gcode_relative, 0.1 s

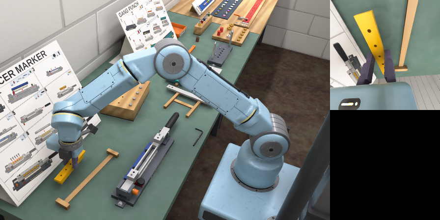R 585 307 912, 0 0 -100, -100 -7 0, 21. Base. Camera 85 862 1717, 28 -73 -62, -90 -42 9

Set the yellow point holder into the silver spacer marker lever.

G91 G1 X-15.3 Y-10.5 Z11.2 A0.0 B0.0 C-0.5 S0.0
